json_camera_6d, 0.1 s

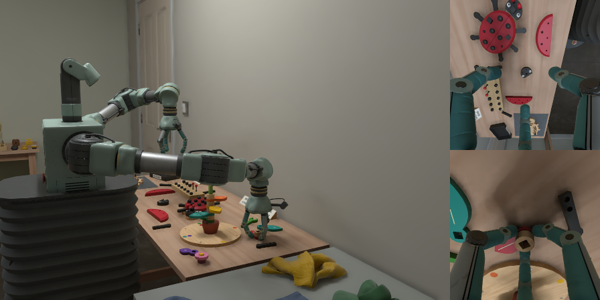R 119 304 1420, 0 99 16, -62 13 -77, 26, tips 0 -22 146, 19 10 146, -18 10 146. L -231 1 1693, 0 99 17, -53 14 -84, 81, tips 0 48 147, 42 -24 146, -42 -24 147. Base. Camera 549, 1 -99 -17
{"right": {"position": [0.119, 0.304, 1.420], "rotation": [0.782, 0.106, -0.614, -0.623, 0.126, -0.772], "gripper": 0.026, "thumb": [0.000, -0.022, 0.146], "index": [0.019, 0.010, 0.146], "middle": [-0.018, 0.010, 0.146]}, "left": {"position": [-0.231, 0.001, 1.693], "rotation": [0.849, 0.092, -0.520, -0.528, 0.140, -0.837], "gripper": 0.081, "thumb": [0.000, 0.048, 0.147], "index": [0.042, -0.024, 0.146], "middle": [-0.042, -0.024, 0.147]}, "base": [0.000, 0.000, 0.000]}

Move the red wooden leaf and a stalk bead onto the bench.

{"right": {"position": [0.118, 0.305, 1.420], "rotation": [0.782, 0.105, -0.614, -0.623, 0.127, -0.772], "gripper": 0.031, "thumb": [0.000, -0.025, 0.146], "index": [0.022, 0.012, 0.146], "middle": [-0.020, 0.012, 0.146]}, "left": {"position": [-0.231, 0.001, 1.693], "rotation": [0.849, 0.092, -0.520, -0.528, 0.139, -0.838], "gripper": 0.081, "thumb": [0.000, 0.048, 0.147], "index": [0.042, -0.024, 0.147], "middle": [-0.043, -0.024, 0.147]}, "base": [0.000, 0.000, 0.000]}
